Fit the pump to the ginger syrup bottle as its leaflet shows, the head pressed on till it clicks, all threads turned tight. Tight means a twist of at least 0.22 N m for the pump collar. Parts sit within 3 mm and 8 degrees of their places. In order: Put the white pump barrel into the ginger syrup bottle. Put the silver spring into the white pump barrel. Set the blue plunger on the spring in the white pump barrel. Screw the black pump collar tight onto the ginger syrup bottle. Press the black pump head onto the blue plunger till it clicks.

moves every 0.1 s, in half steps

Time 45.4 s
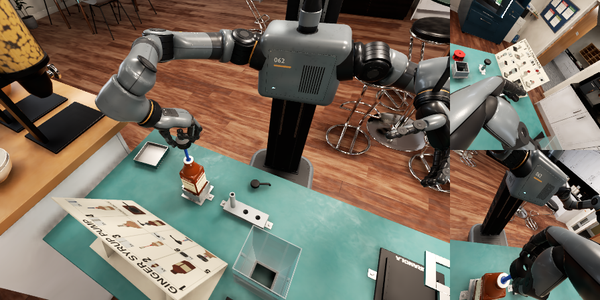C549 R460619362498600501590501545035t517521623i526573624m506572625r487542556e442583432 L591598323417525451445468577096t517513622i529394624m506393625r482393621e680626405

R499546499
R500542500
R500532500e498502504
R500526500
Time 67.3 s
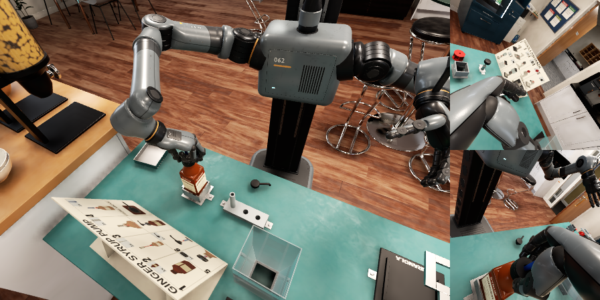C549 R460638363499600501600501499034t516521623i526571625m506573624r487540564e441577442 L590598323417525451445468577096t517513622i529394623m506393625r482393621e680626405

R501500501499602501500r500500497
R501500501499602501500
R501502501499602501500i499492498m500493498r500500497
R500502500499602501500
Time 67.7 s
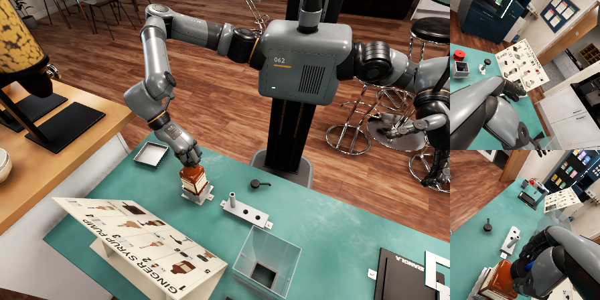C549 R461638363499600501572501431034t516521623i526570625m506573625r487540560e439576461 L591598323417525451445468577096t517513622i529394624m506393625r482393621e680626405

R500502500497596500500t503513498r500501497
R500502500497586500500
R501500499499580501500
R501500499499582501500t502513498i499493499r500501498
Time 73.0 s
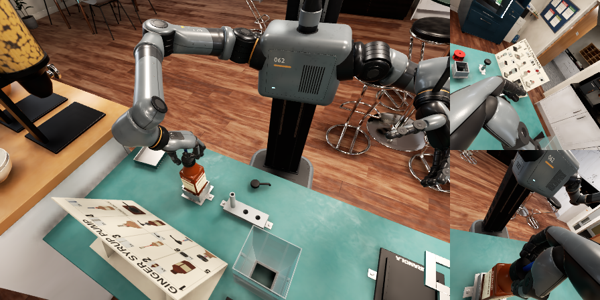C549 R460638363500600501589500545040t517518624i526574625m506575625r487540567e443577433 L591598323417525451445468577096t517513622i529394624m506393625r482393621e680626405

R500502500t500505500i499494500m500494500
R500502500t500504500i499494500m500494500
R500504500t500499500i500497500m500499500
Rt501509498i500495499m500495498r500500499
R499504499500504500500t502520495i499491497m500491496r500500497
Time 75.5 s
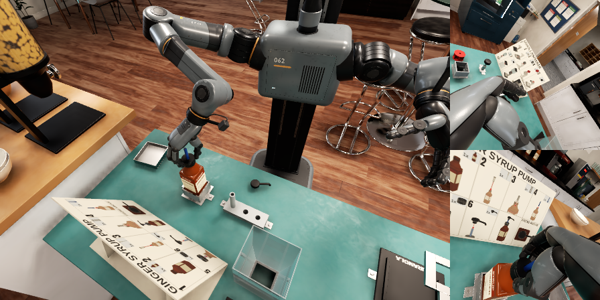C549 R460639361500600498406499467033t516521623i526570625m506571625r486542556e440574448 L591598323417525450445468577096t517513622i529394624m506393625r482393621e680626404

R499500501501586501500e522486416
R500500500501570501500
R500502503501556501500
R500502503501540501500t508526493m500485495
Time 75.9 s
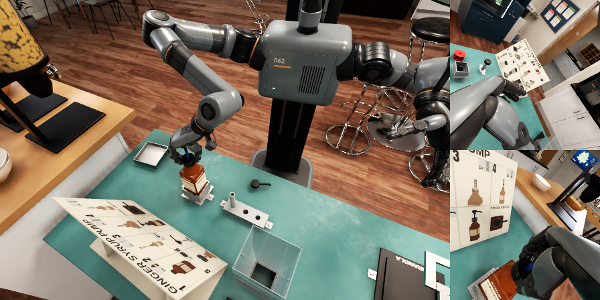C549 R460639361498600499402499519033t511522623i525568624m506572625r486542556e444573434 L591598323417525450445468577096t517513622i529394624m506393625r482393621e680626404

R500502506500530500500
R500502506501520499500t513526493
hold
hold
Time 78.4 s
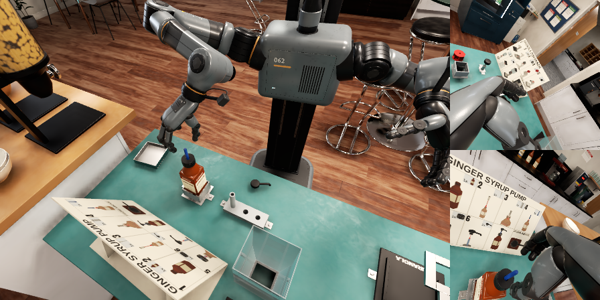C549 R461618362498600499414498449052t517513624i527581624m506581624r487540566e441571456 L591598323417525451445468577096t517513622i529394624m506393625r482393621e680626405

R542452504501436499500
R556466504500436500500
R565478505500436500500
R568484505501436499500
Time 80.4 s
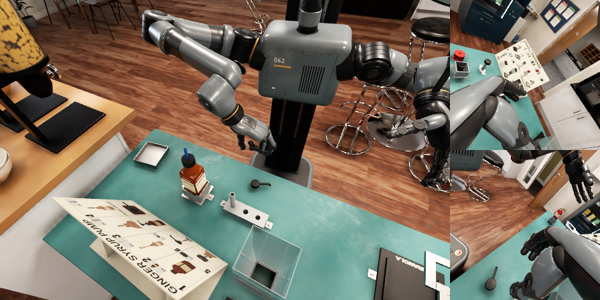C549 R512636365499600500598501480052t517513624i527581624m506581624r487540566e442574440 L591598323417525450445468577096t517513622i529394624m506393625r482393621e680626404

R507560499500436500500e510530432
R507560499500436500500e515532431
R504560499500436500500e519534433
R503560500500434500500e523536434
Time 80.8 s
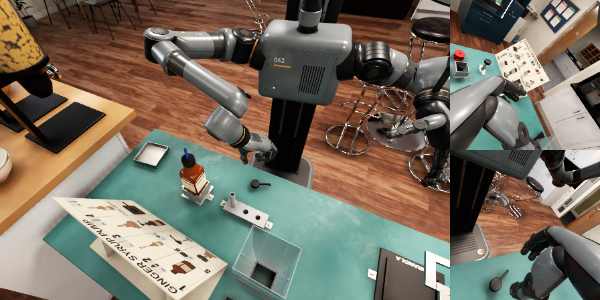C549 R514649365499600500596501527052t517513624i527581624m506581624r487540566e445582425 L591598323417525450445468577096t517513622i529394624m506393625r482393621e680626405

R501558499500436500500e527536436
R501556499500436500500e528536440
R501554499500436500500e531534446
R500550500499440501500e531534451
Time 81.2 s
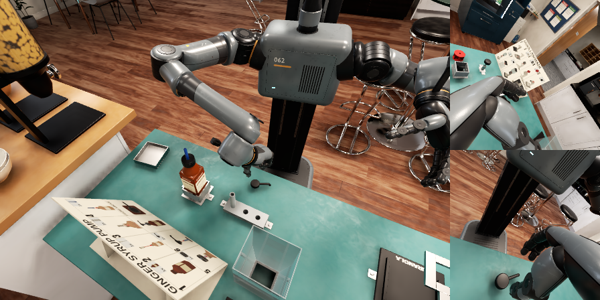C549 R514661364499600500572500569052t517513624i527581624m506581624r487540566e451590412 L591598323417525451445468577096t517513622i529394624m506393625r482393621e680626405

R500540500499456501500e524524467
R500526500500474500500
R500512500500488500500
hold
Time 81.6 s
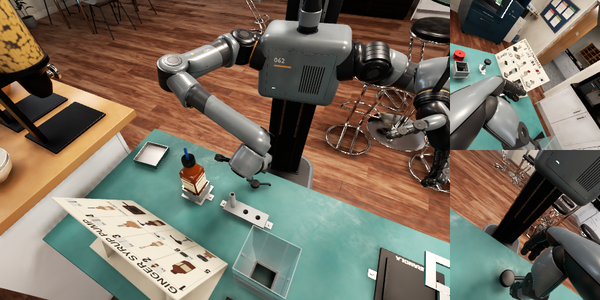C549 R514667364499600500555500584052t517513624i527581624m506581624r487540566e455593407 L591598323417525451445468577096t517513622i529394624m506393625r482393621e680626405

hold
R500508500t500502499i500497500m500498500
R500520500t500504499i500495500m500496500
R497538500500502500500t500505500
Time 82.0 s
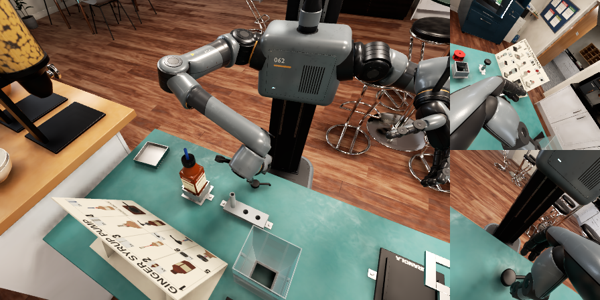C549 R514669364499600500555501584048t517515623i526579624m506580624r487540566e455595407 L591598323417525451445468577096t517513622i529394624m506393625r482393621e680626404

R496548498t500504500i500496500m500496500
R497550500500502500500t500501500i500500501m500500501e504522493
R500542500t500505500i500498500m500498500r500500499e506512494
R500532500t500499500i500499500m500500501r500500501e504512493
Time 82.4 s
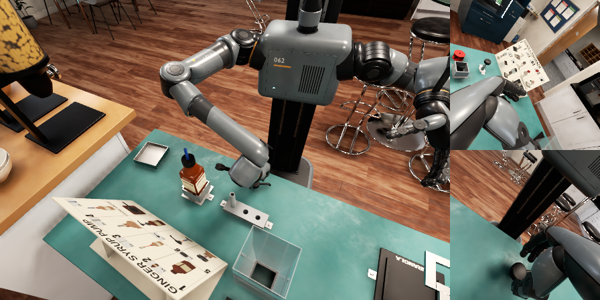C549 R513679364499600500556501583042t517518623i526576625m506577625r487540566e456599406 L591598323417525451445468577096t517513622i529394623m506393625r482393621e680626405

R500522500t500505499i500497499m500497499r500500499
Rt500499500i500499500m500498500r500500501
hold
R500500500
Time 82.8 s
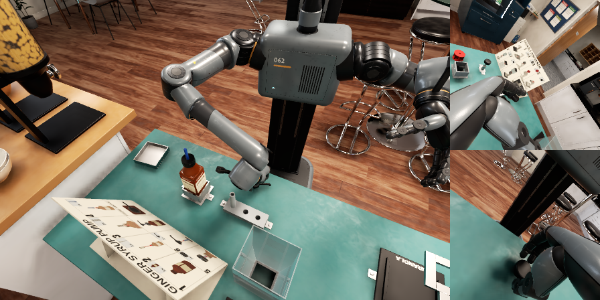C549 R513682364499600500556501583039t517519623i526574625m506575624r487540567e456600405 L591598323417525451445468577096t517513622i529394624m506393625r482393621e680626405

R500500500
Rt500502500i500497500m500498500
Rt500504500i500495500m500495500
hold
Rt500504500i500495500m500495500
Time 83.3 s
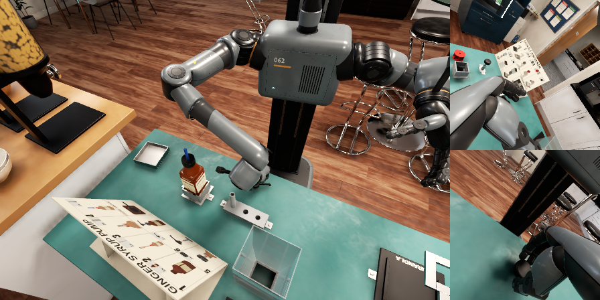C549 R513682364499600500556501583031t517522623i526570625m506570624r487540567e456601405 L591598323417525451445468577096t517513622i529394624m506393625r482393621e680626405

Rt500504500i500495500m500495500
Ri500495500m500495500
Rt500499500i500499500m500499500
Rt500507499i500497499m500498499r500500499
Rt501515496i500494498m500495497r500500497
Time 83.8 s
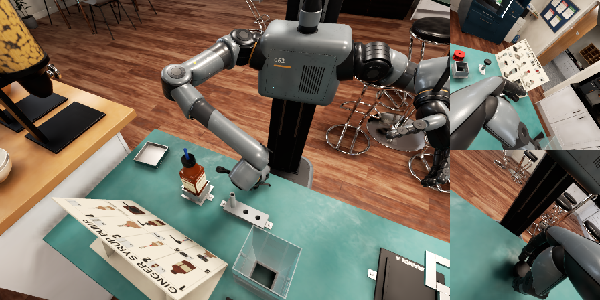C549 R513682364499600500556501583028t517523624i525566625m506567625r487540567e456600405 L591598323417525451445468577096t517513622i529394624m506393625r482393621e680626405

Rt502521495i499492498m500492497
Rt502519495i499492498r500500497
Rt502519495i499490497m500490497r500500497
R500498500r500500497
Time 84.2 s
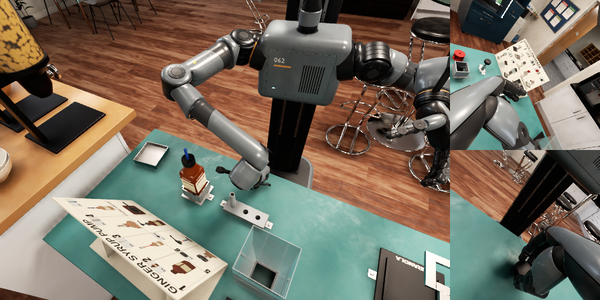C549 R513682364499600500556501583025t517526623i525566625m506567624r487540563e456601405 L591598323417525451445468577096t517513622i529394624m506393625r482393621e680626405

R500490500r500500497
R500480500500504500500r500500497
R500462500500522500500
R499446501500542500500r500501497
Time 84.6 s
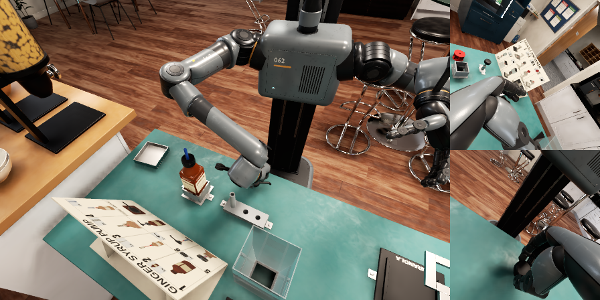C549 R513678364499600500561501579024t517526623i525566624m506567624r487540560e454598407 L591598323417525451445468577096t517513622i529394624m506393625r482393621e680626405

R497440503500550500500
R496440501500552500500e471458544
R497436500500558500500r500501499
R497430500500562500500
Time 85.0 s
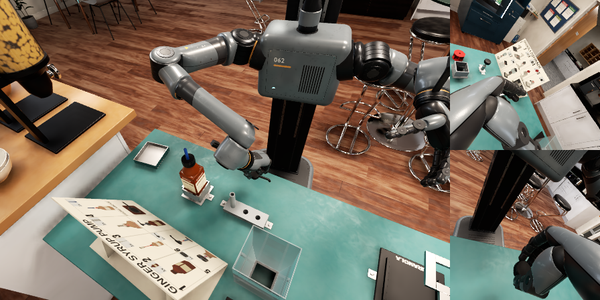C549 R513665364498600500587502549024t517526623i525566624m506567624r487541557e448590417 L591598323417525451445468577096t517513622i529394624m506393625r482393621e680626405

R494430503500562500500
R493428501500564500500e477454569
R493430501500566500500e484454567
R490428501501566499500e487454573
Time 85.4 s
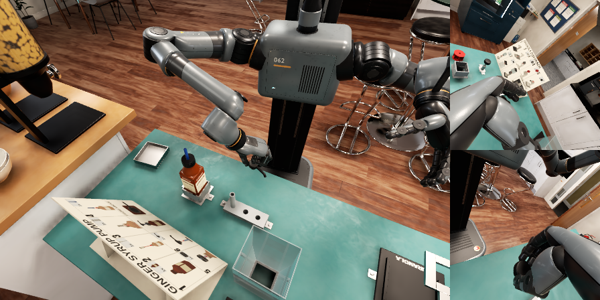C549 R512649365498600500600502503024t517526623i525566624m506567624r487542557e443580431 L590598323417525451445468577096t517513622i529394624m506393625r482393621e680626405

R487428501500566500500
R486430500500564500500
R484432501499564499500
R482432501500566500500
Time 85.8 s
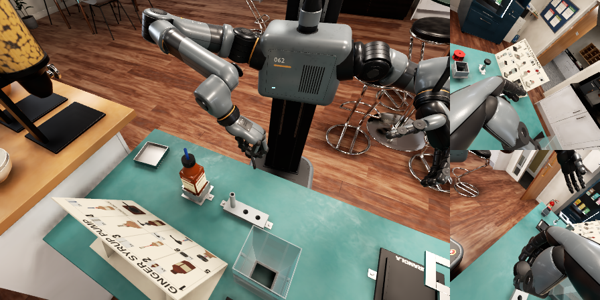C549 R509634365499600500590501456024t517526623i525566624m506567624r487542557e441573447 L591598323417525451445468577096t517513622i529394623m506393625r482393621e680626405

R477432499500566500500
R473432498500566500500
R469436499500566500500
R463440499500566500500
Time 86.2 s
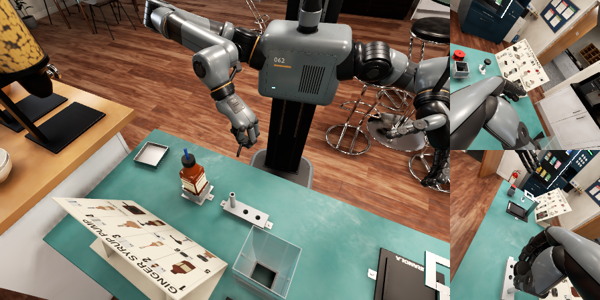C549 R503620365499600500559500419024t517526623i525566624m506567624r487542557e441570459 L591598323417525451445468577096t517513622i529394624m506393625r482393621e680626405

R456446497500566500500
R449452496500566500500
R441462496500566500500
R438472496499566501500
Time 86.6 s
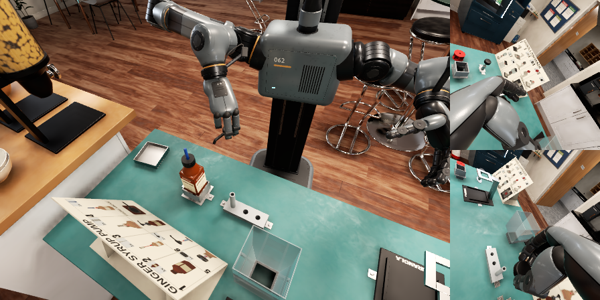C549 R492609364500600500514500401024t517526623i525566624m506567624r487542557e442570465 L591598323417525451445468577096t517513622i529394624m506393625r482393621e680626405

R432486495499566501500
R432498495500566500500
R432508495500566500500
R435514495501564501500e500494489
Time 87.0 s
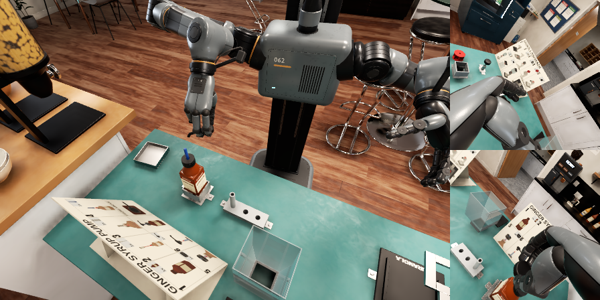C549 R478608363500600499465499406024t517526623i525566624m506567624r487542557e442571466 L591598323417525451445468577096t517513622i529394624m506393625r482393621e680626405

R438520496501566501500
R444522496501566501500
R452524496501564501500
R460524496500560500500
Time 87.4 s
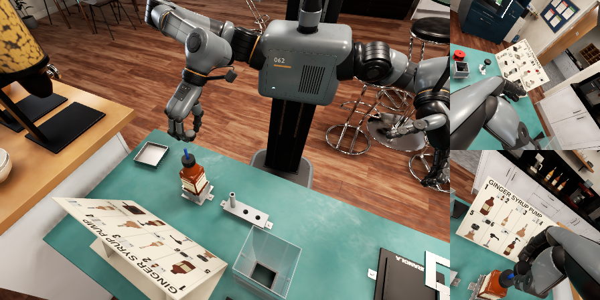C549 R466612362500600499426499433024t517526623i525566624m506567624r487542557e442570460 L591598323417525451445468577096t517513622i529394624m506393625r482393621e680626405

R470520498500548500500
R480514499501532501500
R489506500
R497504500501504501500
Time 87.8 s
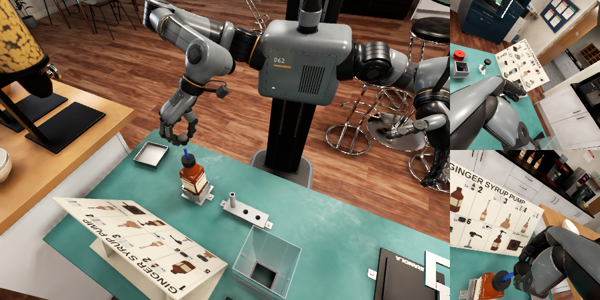C549 R461615362500600499411499454024t517526623i525566624m506567624r487542557e442570455 L591598323417525451445468577096t517513622i529394624m506393625r482393621e680626405

hold
hold
R499508499
R499518499
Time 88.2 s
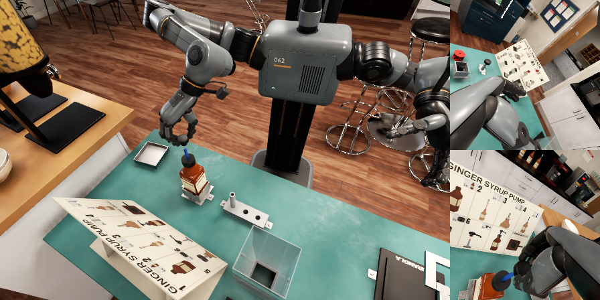C549 R461615362499600499411499454024t517526623i525566624m506567624r487542557e442570455 L591598323417525451445468577096t517513622i529394624m506393625r482393621e680626405

R500522497
R500522497
R500518500
R501514501
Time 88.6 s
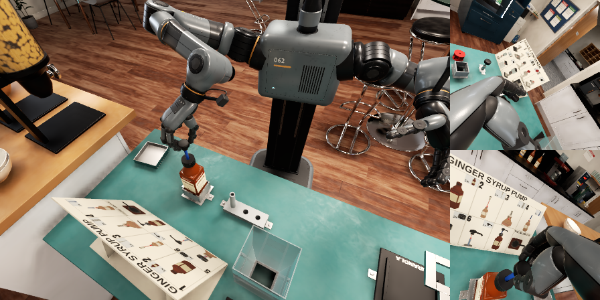C549 R461620361499600499411499454024t517526623i525566624m506567624r487542557e441571454 L591598323417525451445468577096t517513622i529394623m506393625r482393621e680626405

R500508500
hold
hold
hold
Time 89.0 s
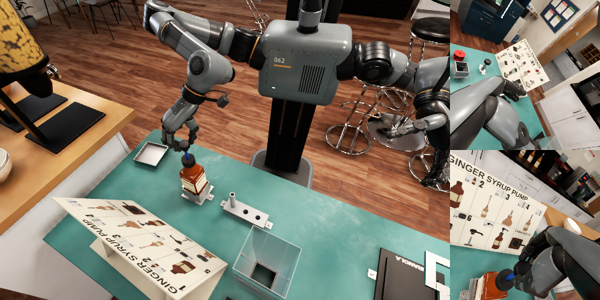C549 R461621361499600499411499454024t517526623i525566624m506567624r487542557e441571454 L591598323417525451445468577096t517513622i529394624m506393625r482393621e680626405

R499508501
R499510501
R500516500
R500522500
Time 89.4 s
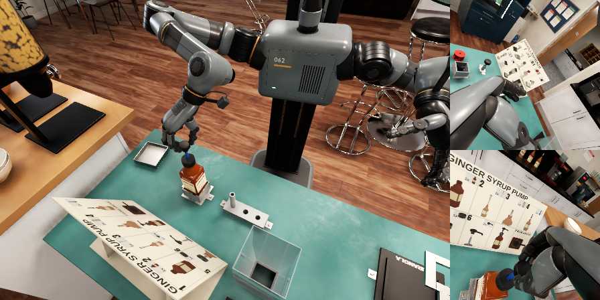C549 R461622361499600498411498454024t517526623i525566624m506567624r487542557e441571454 L591598323417525451445468577096t517513622i529394624m506393625r482393621e680626405

R500524500
R499526501
R499528501
R497528500
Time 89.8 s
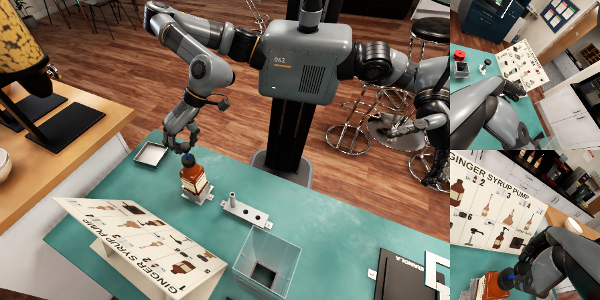C549 R461623361499600498411498454024t517525623i525565624m506566624r487542557e441572454 L591598323417525451445468577096t517513622i529394624m506393625r482393621e680626405

hold
R499524501503500497500
hold
hold
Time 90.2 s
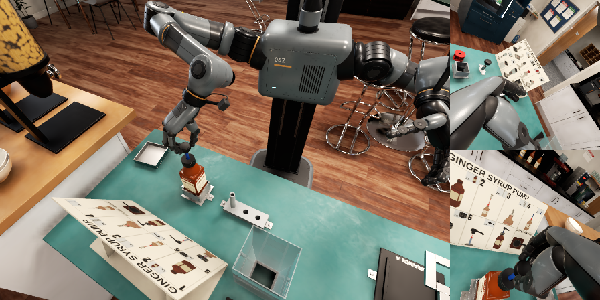C549 R461623361499600497411498454024t517525623i525565624m506567624r487542557e441572454 L591598323417525451445468577096t517513622i529394624m506393625r482393621e680626405

R499518501
R500512500504502499500e501492499
R501504499
R501498499501502499500
